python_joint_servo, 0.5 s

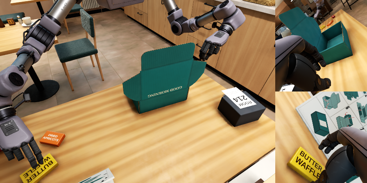R joints 22 54 60 71 -54 -48, 522 -689 74, 14 -15 -98, 96 25 10, 78, tips 15 0 125, 25 93 126, 5 93 125, -11 40 66, -27 38 59. L joints 30 8 95 66 -106 -59, 534 142 133, 2 -31 -95, -5 95 -31, 26, tips 15 -26 125, 22 -67 125, 5 -67 126, -11 -40 66, -27 -38 59. Torso joints 438. Base. Camera 955 -550 567, -63 42 -66, 58 81 -4
right.servo_j([0.384, 0.942, 1.049, 1.240, -0.949, -0.843])
right.gripper.move(0.078)
right.move_thumb(0.015, 0.000, 0.125)
right.move_index(0.025, 0.093, 0.126)
right.move_middle(0.005, 0.093, 0.125)
right.move_ring(-0.011, 0.040, 0.066)
right.move_little(-0.027, 0.038, 0.059)
left.servo_j([0.523, 0.132, 1.651, 1.156, -1.852, -1.026])
left.gripper.move(0.026)
left.move_thumb(0.015, -0.026, 0.125)
left.move_index(0.022, -0.067, 0.125)
left.move_middle(0.005, -0.067, 0.126)
left.move_ring(-0.011, -0.040, 0.066)
left.move_little(-0.027, -0.038, 0.059)
torso.move(0.438)
base.move(0.000, 0.000, 0.000)

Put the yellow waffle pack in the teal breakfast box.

right.servo_j([0.386, 0.942, 1.048, 1.241, -0.947, -0.844])
right.move_index(0.025, 0.092, 0.126)
right.move_middle(0.005, 0.094, 0.125)
left.servo_j([0.527, 0.131, 1.646, 1.154, -1.854, -1.027])
left.move_thumb(0.015, -0.027, 0.125)
base.move(0.005, 0.000, 0.029)
